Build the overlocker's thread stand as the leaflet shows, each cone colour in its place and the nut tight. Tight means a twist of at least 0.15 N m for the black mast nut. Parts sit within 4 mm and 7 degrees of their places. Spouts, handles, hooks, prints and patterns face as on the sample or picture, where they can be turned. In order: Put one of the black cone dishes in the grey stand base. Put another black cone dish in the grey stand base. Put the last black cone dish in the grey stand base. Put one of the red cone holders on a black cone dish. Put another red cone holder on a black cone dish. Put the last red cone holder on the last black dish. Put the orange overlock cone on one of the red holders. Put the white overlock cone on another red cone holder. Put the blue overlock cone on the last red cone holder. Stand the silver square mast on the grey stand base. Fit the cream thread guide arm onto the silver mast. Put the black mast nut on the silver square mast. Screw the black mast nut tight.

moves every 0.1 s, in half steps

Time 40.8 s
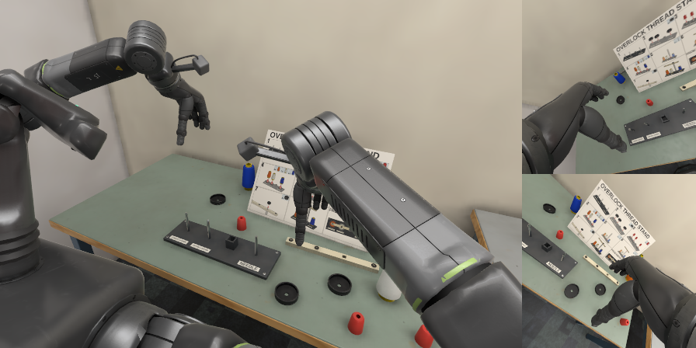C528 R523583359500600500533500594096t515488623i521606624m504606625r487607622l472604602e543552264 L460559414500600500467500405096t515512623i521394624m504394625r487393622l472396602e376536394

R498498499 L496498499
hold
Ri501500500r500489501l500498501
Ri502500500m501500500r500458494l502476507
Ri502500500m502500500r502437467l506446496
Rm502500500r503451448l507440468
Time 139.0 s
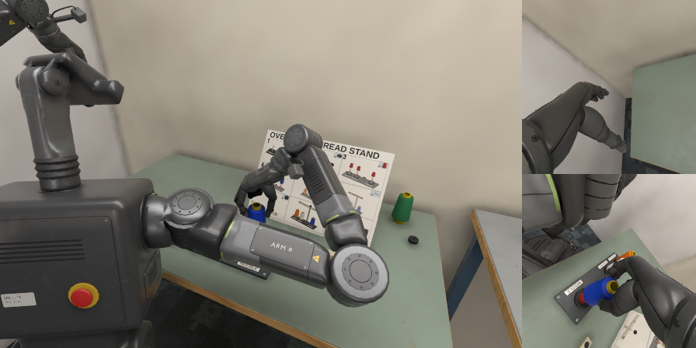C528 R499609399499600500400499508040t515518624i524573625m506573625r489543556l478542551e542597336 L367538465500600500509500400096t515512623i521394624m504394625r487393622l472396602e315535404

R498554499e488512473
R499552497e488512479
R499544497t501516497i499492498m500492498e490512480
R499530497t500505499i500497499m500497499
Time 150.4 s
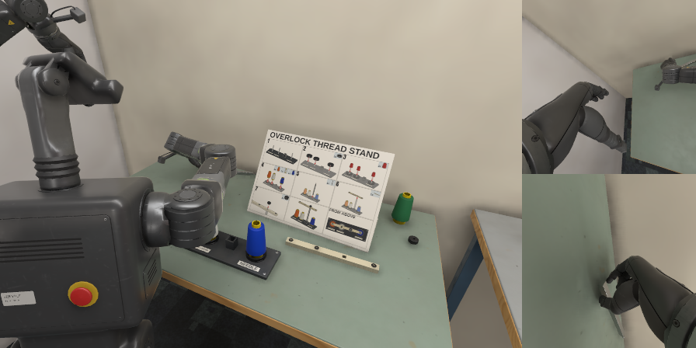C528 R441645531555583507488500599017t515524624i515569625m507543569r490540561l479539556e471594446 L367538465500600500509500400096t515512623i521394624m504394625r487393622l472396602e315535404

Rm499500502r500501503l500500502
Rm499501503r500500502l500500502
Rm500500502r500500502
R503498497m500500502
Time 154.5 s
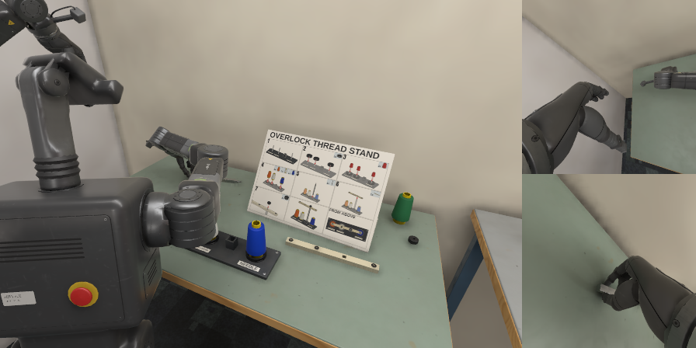C528 R426644519518598491545500589005t511532624i517559626m506544564r490541558l478541552e465595446 L367538465500600500509500400096t515512623i521394624m504394625r487393622l472396602e315535404

Rt501498499
Rt502492500i499509500m500500502r500500502l501499502
Ri498509500m500500504r500500504l501499504
Rt502495500m500499507l500500503
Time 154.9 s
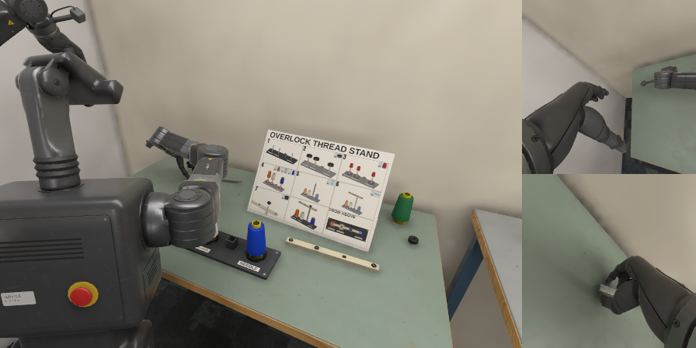C528 R426644519518598491545500589016t513525624i516568625m506544567r490540561l479540555e465595446 L367538465500600500509500400096t515512623i521394624m504394625r487393622l472396602e315535404

Rt501498500m500499507r500501504l500500503
Rm500500502r500501503
R501494496m500500502r500500502l500500502
R502480494t501500500m500500502r500500502
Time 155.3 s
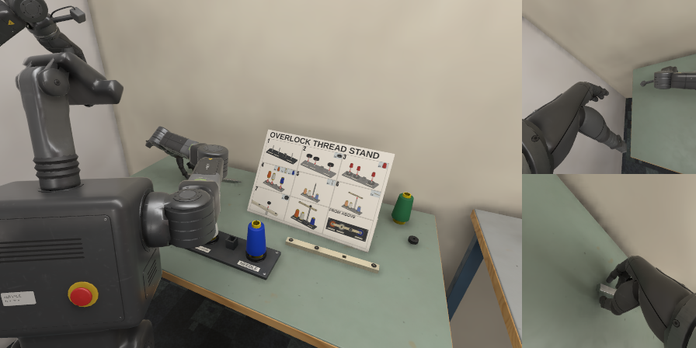C528 R426644519518598491545500589017t514524624i515569625m507543572r490541564l478540558e465595446 L367539465500600500509500400096t515512623i521394624m504394625r487393622l472396602e315535404

R503464490l500500501
R506454470499496502500r500500502
R507452447501490504500r500499501
R508450423502480507500l501499501e587486493
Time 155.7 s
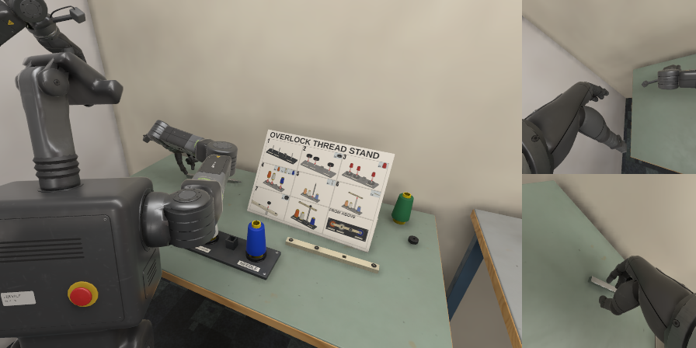C528 R427635512517598493541500591017t515524624i515569625m507543574r490540566l478540558e472592446 L367538465500600500509500400096t515512623i521394624m504394625r487393622l472396602e315535404

R510448406501470511500e597486486
R512444399500466513500e597488479
R513442397502466513500e588490474
R511442394502466513500e583490472
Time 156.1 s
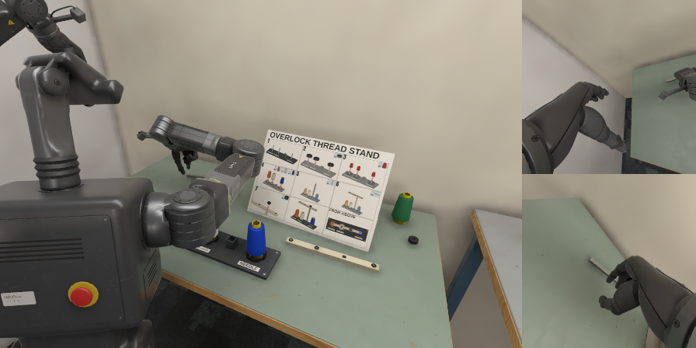C528 R429624492510600498519500598017t515524624i515569625m507543574r490540566l479539559e492589442 L367538464500600500509500400096t515512623i521394624m504394625r487393622l472396602e315535404

R510444398500466513500e573490471
R508446404500466513500e562490472
R508450412499470510500e553490473
R507462433499478508500e537492478
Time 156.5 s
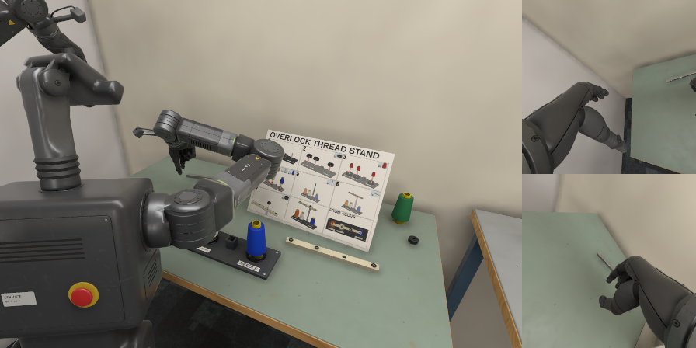C528 R431614473502600500497500600017t515524624i515569625m507543574r490540566l479539559e505587436 L367538465500600500509500400096t515512623i521394624m504394625r487393622l472396602e315535404

R505474453500484506500
R502486475
hold
hold
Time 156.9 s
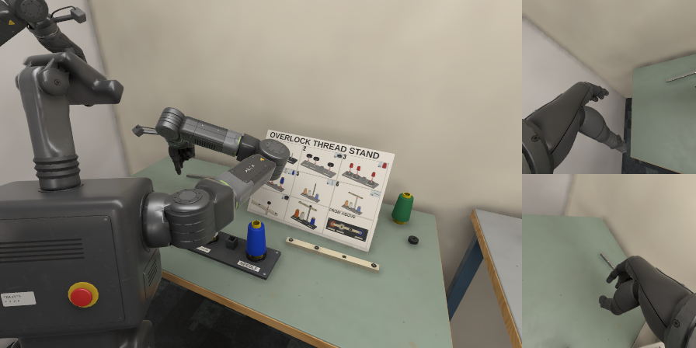C528 R431612469500600500492500600017t515524624i515569625m507543574r490540566l479539559e509587434 L367539465500600500509500400096t515512623i521394624m504394625r487393622l472396602e315535404

hold
hold
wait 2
R499498497 B499498494
B498496484
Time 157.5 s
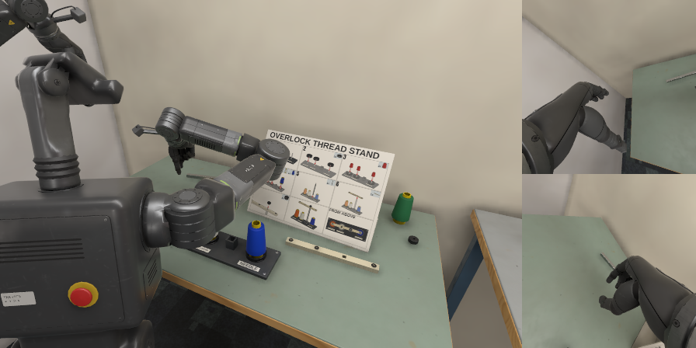C528 R432612469500600500492500600017t515524624i515569625m507543574r490540566l479539559e509587434 L368539465500600500508500400096t515512623i521394624m504394625r487393622l472396602e315535404

B496493472
B494490461
B492487450
B491485441
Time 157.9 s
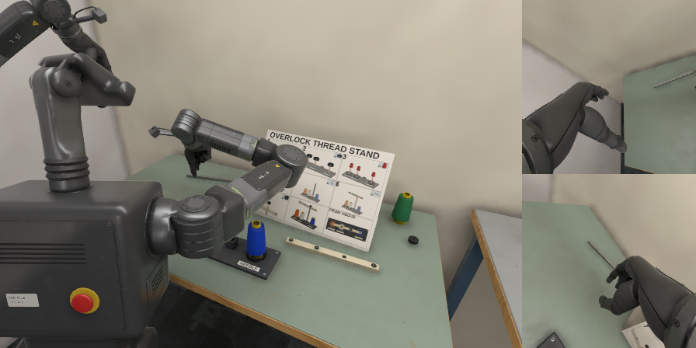C528 R449612464500600500503500600017t515524624i515569625m507543574r490540566l479539559e523587421 L385539467500600500498500400096t515512623i521394624m504394625r487393622l472396602e327535412

B490483434
B489481429
B488480424
B488480420
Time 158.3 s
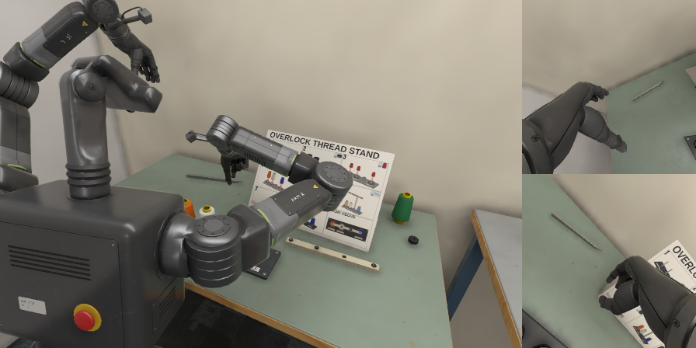C528 R483612449500600500524500597017t515524624i515569625m507543574r490540566l479539559e545587392 L420539465500600500477500403096t515512623i521394624m504394625r487393622l472396602e352535424

B488480419
B488480421
B488480424
B488481427
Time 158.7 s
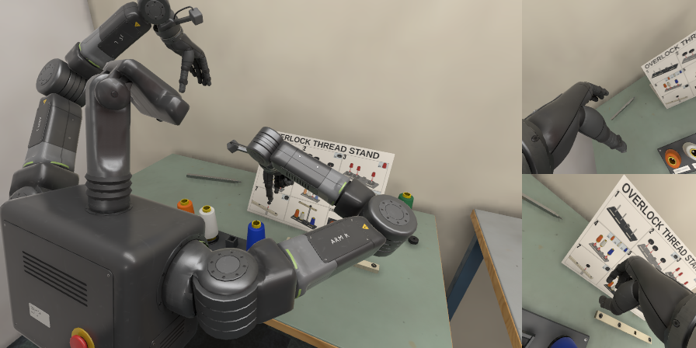C528 R516612425500600500546500589017t515524624i515569625m507543574r490540566l479539559e563587354 L459538455500600500455500411096t515512623i521394624m504394625r487393622l472396602e382535431

B490483434
B491485440
B493488450
B494490460
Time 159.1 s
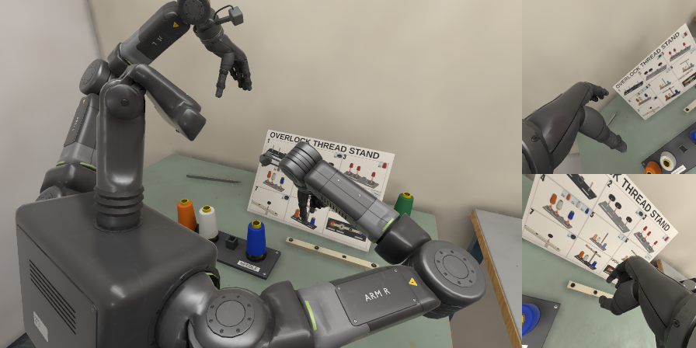C528 R536612401500600501561500579017t515524624i515569625m507543574r490540566l479539559e570587324 L486538441500600500440500420096t515512623i521394624m504394625r487393622l472396602e406535431

B496493472
B497495483
hold
hold
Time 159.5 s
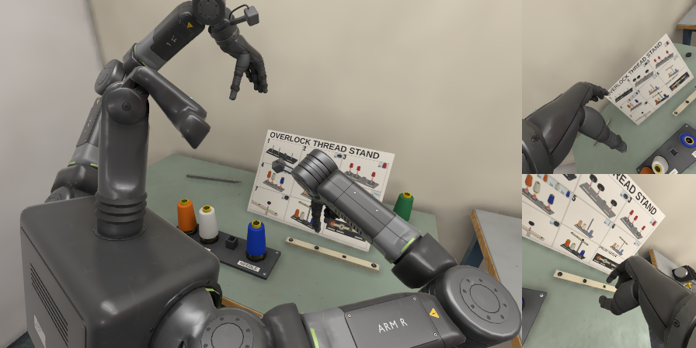C528 R542612393500600501565500576017t515524624i515569625m507543574r490540566l479539559e571587313 L494538435500600500435500424096t515512623i521394624m504394625r487393622l472396602e414535430

hold
hold
hold
hold
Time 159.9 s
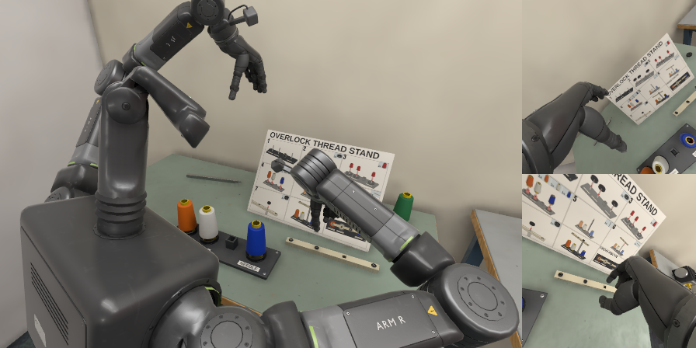C528 R541612393500600500565500576017t515524624i515569625m507543574r490540566l479539559e571587314 L493539436500600500435500424096t515512623i521394624m504394625r487393622l472396602e413535430

Lm500503500
Li498500500m500520498r500513502l500503502
Li496500500m500547483r500540494l502524507
L498498499i495500500m502555459r502560468l506556494
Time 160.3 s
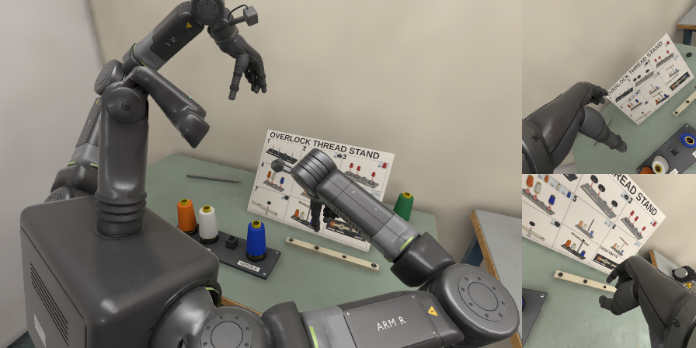C528 R541612393500600500565500576017t515524624i515569625m507543574r490540566l479539559e571587314 L493538436500600500435500424090t515512623i519394624m504420621r487412623l472404606e413535430

Lm503537455r503549450l507560465
Li498500500m502513469r503522455l504535454
Ll501507468
Ll500499487
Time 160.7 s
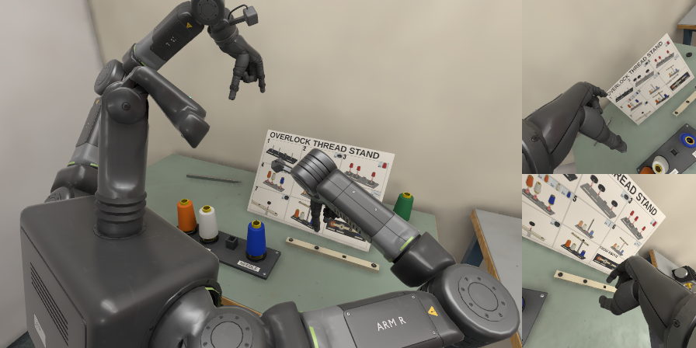C528 R541612393500600500565500576017t515524624i515569625m507543574r490540566l479539559e571587314 L493538436500600500435500424072t515512623i515395624m506456575r490460569l478462565e413535430

Lr500500497
L499498497l501500497
L502500494497502497500
L508504488492504493500
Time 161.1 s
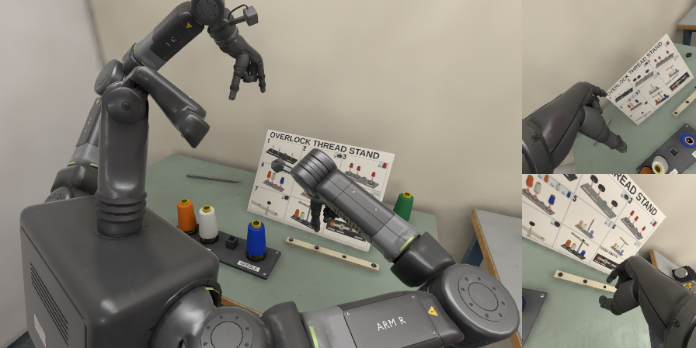C528 R541612393500600500565500576017t515524624i515569625m507543574r490540566l479539559e571587314 L493539435501600499435500424072t515512623i515394624m506456575r490460566l479461560e413535430

L514508482486506491500
L519512475479508487500e496514511
L523512468472510482500e494516513
L526510460465510478500e492522516
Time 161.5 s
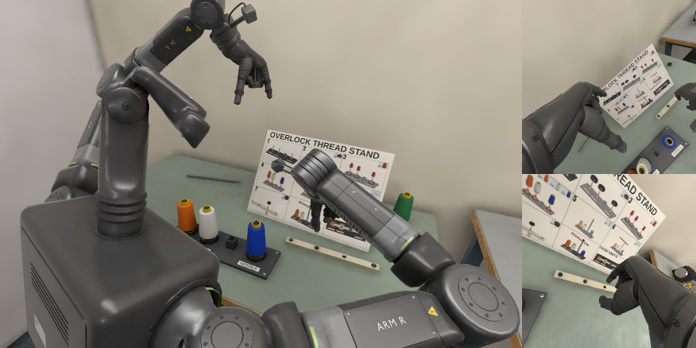C528 R541612393500600500565500576017t515524624i515569625m507543574r490540566l479539559e571587314 L498541430509598485431495428072t515512623i515394624m506456575r490460566l479461560e413537432

L527508450457512476500e493528521
L528502442450512473500e493530523
L524492434442512472500e490534524
L519482430433510472500e489540526
